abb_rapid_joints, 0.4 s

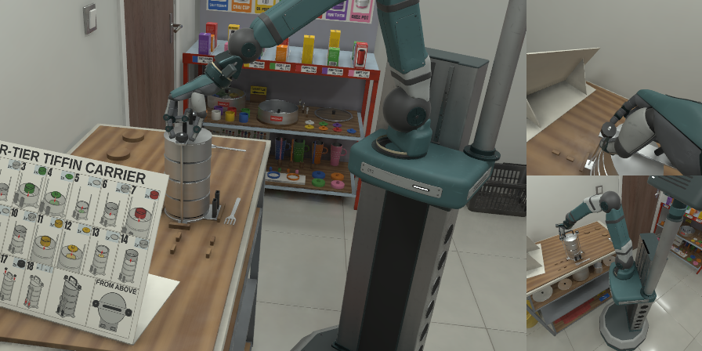R joints 41 11 114 13 32, 498 -335 1146, 32 14 -94, 42 -91 0, 17, tips 14 24 124, 15 69 125, 6 43 68. Torso joints 701. Base. Camera 1325 459 1620, -74 -51 -45, -59 80 6
MoveAbsJ [40.6,10.8,114.4,13.2,31.6], vmax, fine, tool0;
g_MoveTo 17.0;
Set_thumb [14.4,24.2,123.9];
Set_index [15.4,69.4,125.5];
Set_middle [6.2,43.0,68.3];
Set_torso [700.6];
Set_base [0.0,0.0,0.0];

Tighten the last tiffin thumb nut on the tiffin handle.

MoveAbsJ [38.9,13.2,108.1,21.0,1.8], vmax, fine, tool0;
g_MoveTo 18.2;
Set_thumb [14.5,24.0,123.9];
Set_index [15.4,69.5,125.5];
Set_middle [6.3,43.0,71.9];
Set_base [0.1,0.0,0.0];
